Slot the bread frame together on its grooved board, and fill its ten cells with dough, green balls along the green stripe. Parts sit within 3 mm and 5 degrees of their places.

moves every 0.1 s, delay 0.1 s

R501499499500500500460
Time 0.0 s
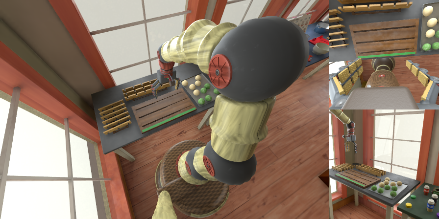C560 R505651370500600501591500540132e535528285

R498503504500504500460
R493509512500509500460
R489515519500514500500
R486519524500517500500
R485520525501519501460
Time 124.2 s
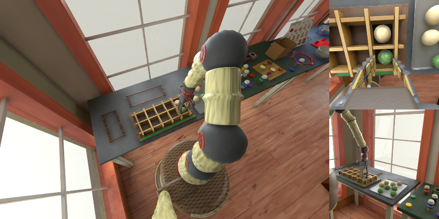C560 R541707375500600500590500544052e541549320

hold
hold
hold
hold
R500499499
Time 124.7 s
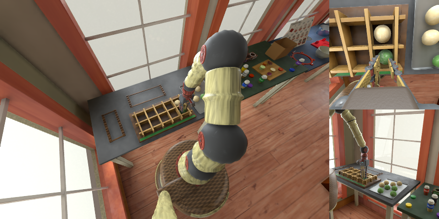C560 R541707375500600500590500544027e541549320

R501500502
R502501505
R502502505
R500503501
R496501498
R492499496501500500531
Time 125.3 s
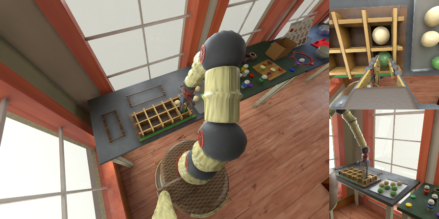C560 R541709377500600500590500544027e541550321

R493492497
R497485498
R500486499
hold
hold
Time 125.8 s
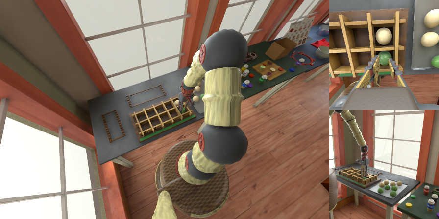C560 R539705376500600501590499544036e540548318

hold
hold
R500498499
hold
hold
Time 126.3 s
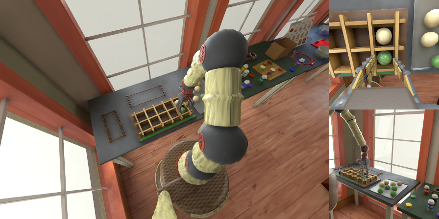C560 R539705376500600501590500544058e540548318

hold
R506499511500501500510
R514499523500502500500
R522498537500504500500
R526499543500505500500
R528499547500505500500
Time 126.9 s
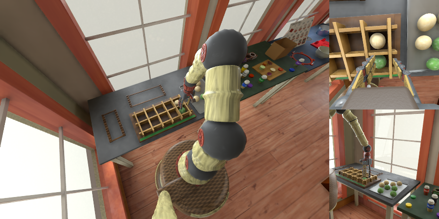C560 R545705387500600501591500541060e544552326

R529499548500505500500
R529498548501505500500
R528498548501505499500
R527498546501505499500
R526498544501505499500
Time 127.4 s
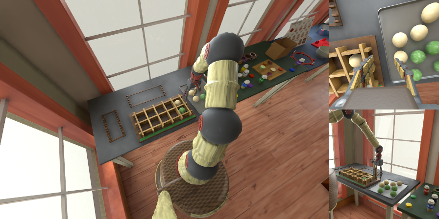C560 R559705411500600500594500533068e551562339

R520498535
R514498524501502500500
R507497512
R502498503501501499500
hold
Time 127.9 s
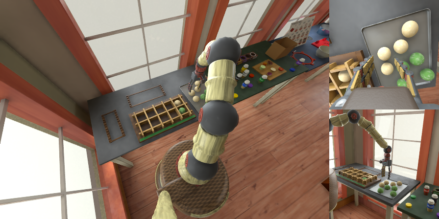C560 R566705424499600500596501528068e554568344

hold
hold
R499507500
R499516500
R498525500
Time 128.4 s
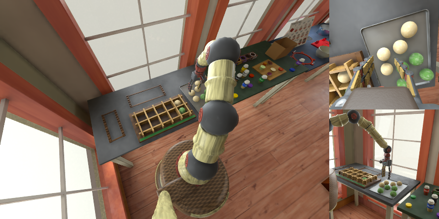C560 R566707425500600501596499528068e554570346

R499527500
R499524499
R500518498501500500482
R500509499
R499504498
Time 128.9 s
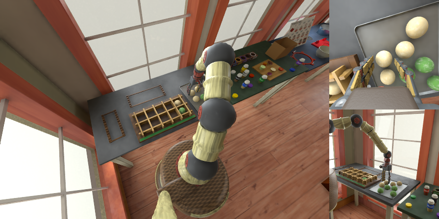C560 R566719425500600501596500528068e555576350

R499500499
hold
hold
hold
hold
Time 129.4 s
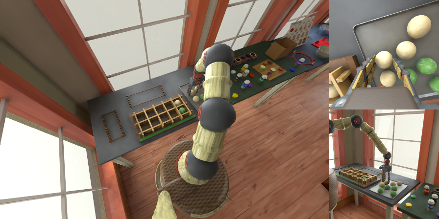C560 R566720425500600501596499528055e554576350

hold
hold
hold
R500485499
R498470498
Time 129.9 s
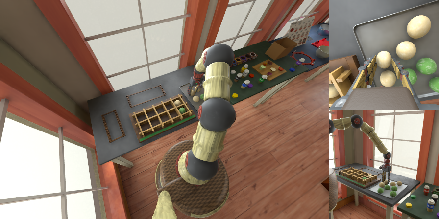C560 R566720425500600501596500528051e554576350

R492454494500499500500
R483451486
R471460477500497500500
R461475469500496500500
R454490464499496500500
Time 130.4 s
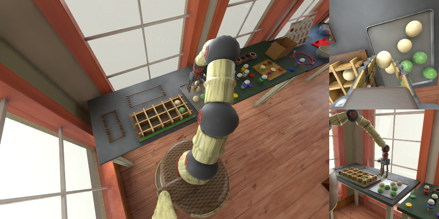C560 R558701419500600501595499531050e548561338

R454497464499496500500
R454501463499496500500
R454501463500496501500
R453500463500496501500
R453500463500495501500
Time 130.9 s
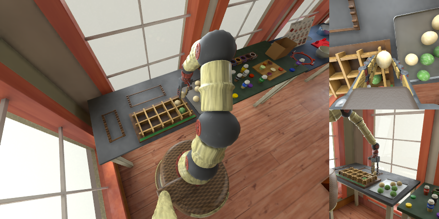C560 R536701401500600501593499537051e538553328

R454501463499495500500
R457501465499496500500
R465500472499497501500
R475499480500498501500
R488499490
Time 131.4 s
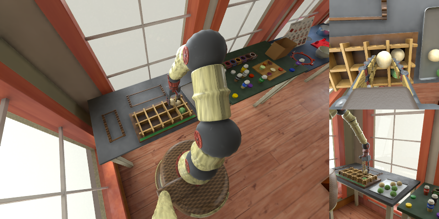C560 R516702385501600501590499543050e529550321

R496499497
hold
hold
hold
hold
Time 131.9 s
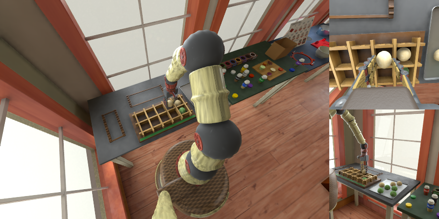C560 R513702384500600501590499544050e528550321

hold
R501498499
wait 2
R501503499
R501509500
R500512500
R500511501500499500508
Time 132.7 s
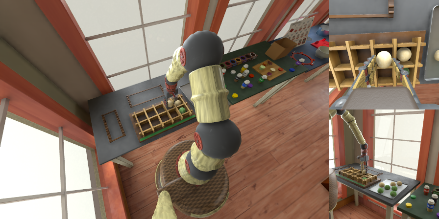C560 R513705384500600501590499544050e528552323

R500506500
hold
hold
hold
hold
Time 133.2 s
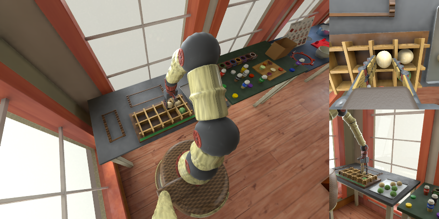C560 R513707384500600501589499545058e527553324

hold
hold
R501499499500500500472
hold
hold
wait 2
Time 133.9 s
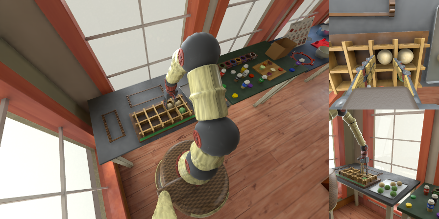C560 R513707384500600501589499545055e527553324

hold
hold
hold
hold
hold
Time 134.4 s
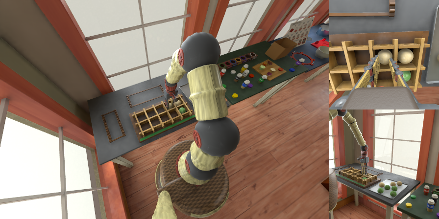C560 R513707384500600501589499545031e527553324

R501499501
R501500504
R501502505
R501503503
R499503500
R496500497
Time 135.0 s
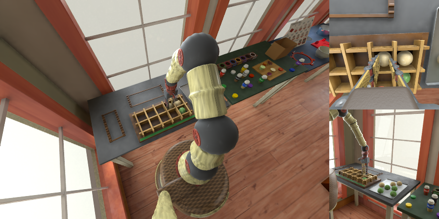C560 R513709386500600501589499545031e527554326

R495495496500500500528
R497487497
R500485499
R501490499
hold
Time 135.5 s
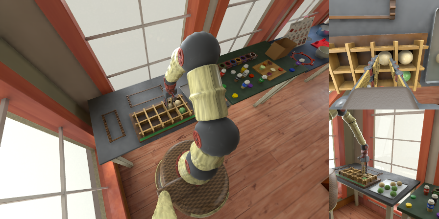C560 R512705385500600501589499545033e527552324

hold
hold
hold
hold
hold
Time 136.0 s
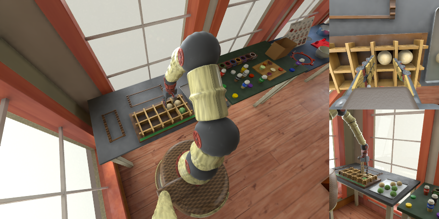C560 R512705385500600501589499545059e527552323

R513498500500500500510
R526498502
R542498503
R551499504
R556499504
R556499504
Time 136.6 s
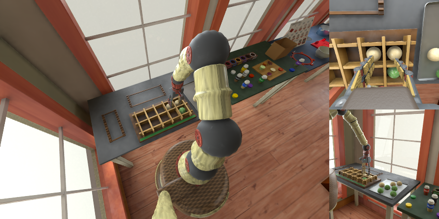C560 R529705387500600501589500545068e537552324

R555498504500500500500
R555498504
R555498504
R555499504
R555498504
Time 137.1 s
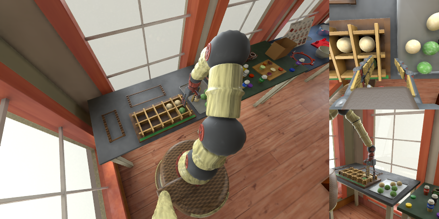C560 R556705389499600500589501545069e550553326

R555498504
R555498504
R555498505
R553499504
R550498504
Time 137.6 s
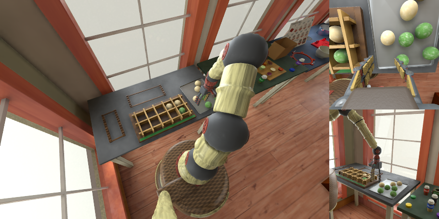C560 R584705392499600500589501545069e564556328

R540498502
R529498502
R514499500
R505498500
hold
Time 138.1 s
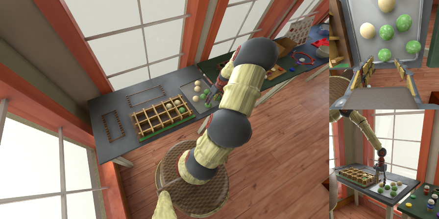C560 R598705393499600500589500545069e570558329

hold
hold
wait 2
R498498498
hold
hold
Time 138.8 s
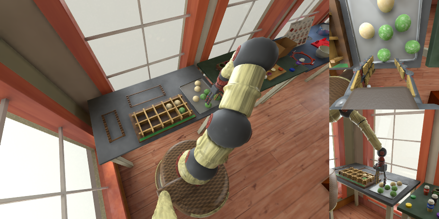C560 R598705393500600500589500545069e569558328

hold
R501507499
R501517499
R501526498
R501528498
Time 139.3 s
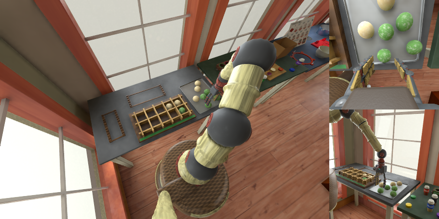C560 R599711393500600500589500545069e571562332

R501524498
R500518498501501500482
R499510499
R499505498
hold
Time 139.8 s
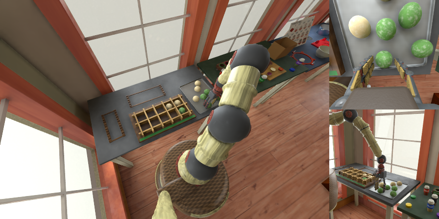C560 R599720393500600501590500544067e573567335

hold
hold
hold
hold
hold
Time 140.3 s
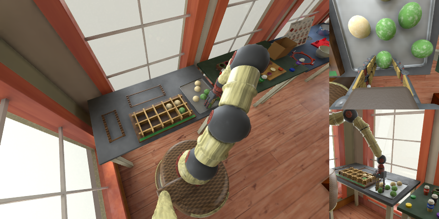C560 R599720393500600501590500544052e573567335

hold
hold
R499484499
R497469498
R490453496
R479451491
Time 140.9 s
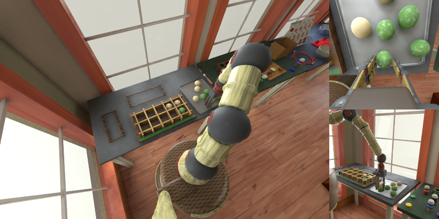C560 R598713392500600501590500544051e570561330

R464460487
R452476483
R444492480
R443498480
R442501479
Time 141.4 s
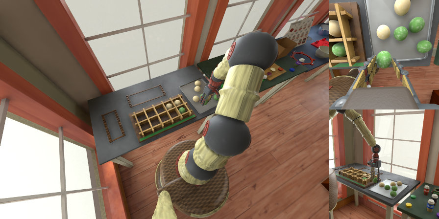C560 R578700386501600501590499544051e557550321

R443500478
R443500478
R443500478
R442501479
R442501480
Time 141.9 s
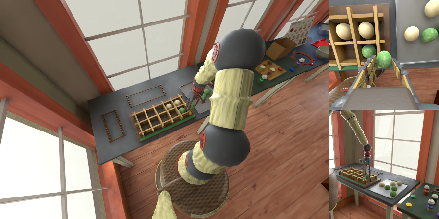C560 R550701375501600501590499544051e544546314

R443501479
R446501480
R456500483
R468500488500499501500
R483499494
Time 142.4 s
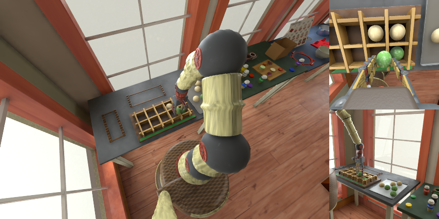C560 R526702366501600501590499544051e534544310

hold
hold
hold
hold
hold
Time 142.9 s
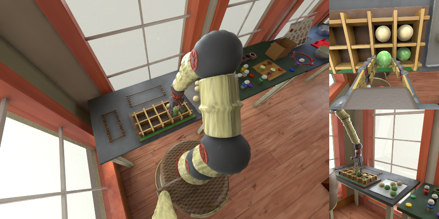C560 R522702365500600501590500545051e533544310

R501498500
hold
hold
R500499500
hold
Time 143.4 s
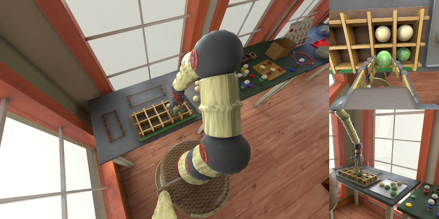C560 R523702366500600501590500545051e533544310

hold
R500503499
R500509499
R499512500
R499511501500500500507
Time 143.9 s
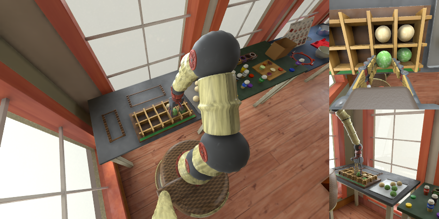C560 R522706366500600501590500545051e532546313

R500506500
hold
hold
hold
R500499499
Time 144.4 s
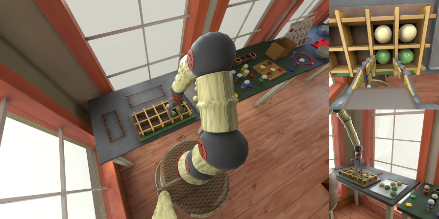C560 R522707366500600501590500545058e532547314

hold
hold
hold
R501499499500500500472
hold
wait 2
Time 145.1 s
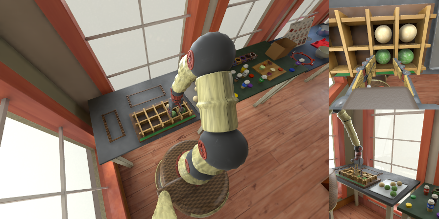C560 R522708366500600501589500545055e532548315

hold
hold
hold
hold
R500498500
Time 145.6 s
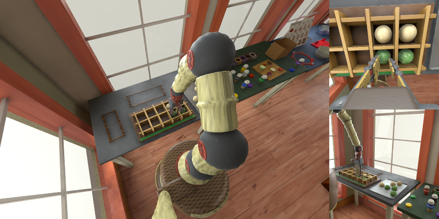C560 R522708366500600501590500545030e532548315

R497499502
R495501505
R496503504
R499503502
R504501499
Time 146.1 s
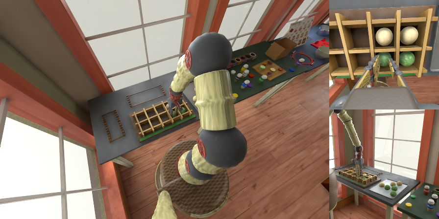C560 R520709367500600500590500545030e531549316

R508498498501501500528
R507492498
R503485499500500500500
R501487499
hold
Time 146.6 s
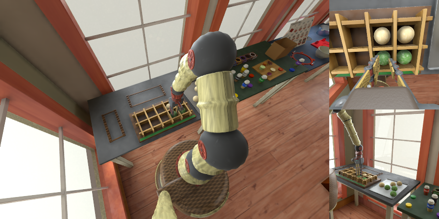C560 R522705367500600501590500544033e532547314

R500499499
hold
hold
hold
hold
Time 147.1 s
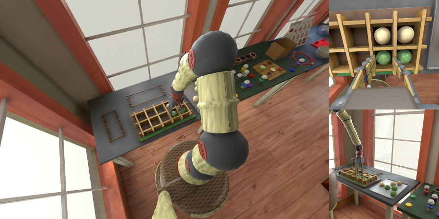C560 R522705367500600501590500544058e532547314

hold
R511498507500503500510
R522498515500506500500
R534498525500510500500
R540499531500511500500
R544499534501512500500
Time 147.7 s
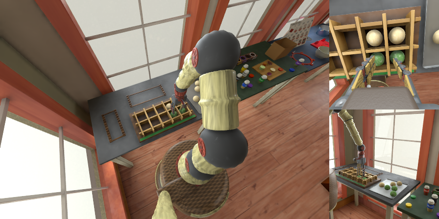C560 R531705374500600500593500536066e538548319

R545499533501513500500
R545498533501513500500
R545498533500513499500
R544498533500512499500
R543499533500512499500
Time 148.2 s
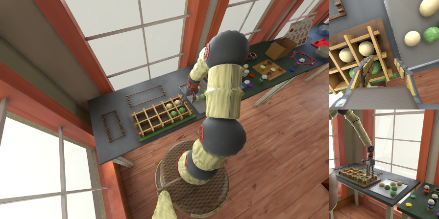C560 R553705391499600500599501514068e549554328

R543498533501512499500
R541498530501512499500
R532498524501510499500
R522498516501507499500
R511498507
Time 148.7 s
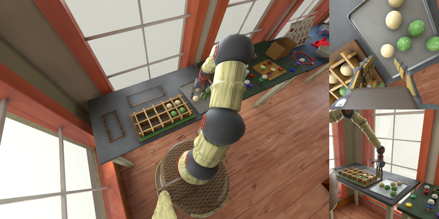C560 R572705406499600500600501495068e557560335

R503498502
R499498499
R499498499500500500500
hold
hold
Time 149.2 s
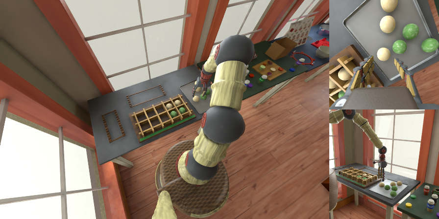C560 R574705408500600501600500494068e558561336

R499508500
R499517500
R499526500
R499527500
R499524499
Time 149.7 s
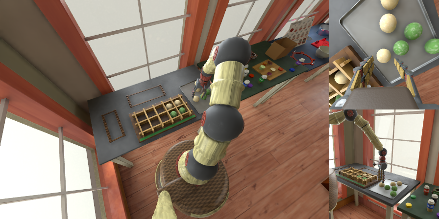C560 R574713408500600500600500493068e559566340

R499518498500500500482
R500509499
R499505498
hold
hold
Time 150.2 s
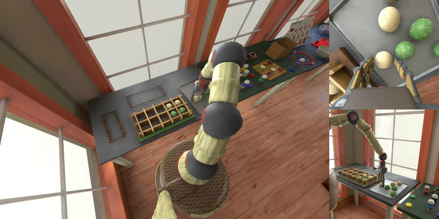C560 R574720408500600500600501493068e559570343

hold
R500498499
hold
hold
hold
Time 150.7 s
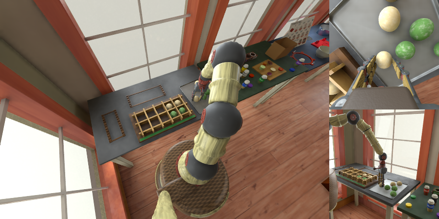C560 R574720408500600500600500494051e559570343

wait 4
R499498498
hold
hold
hold
R499486499
R498472498
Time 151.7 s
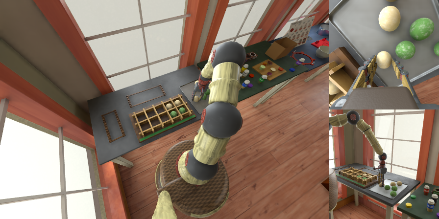C560 R573719408499600500600501493050e559569342

R492456497501499499500
R484452492500497500500
R470459486500494500500
R459473482500492500500
R450488479500491500500
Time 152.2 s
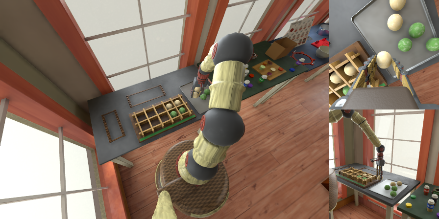C560 R563701404500600501600500501050e551556331

R448496478499490500500
R448500477499490500500
R449500477500490501500
R449500477500490501500
R448500476500490501500
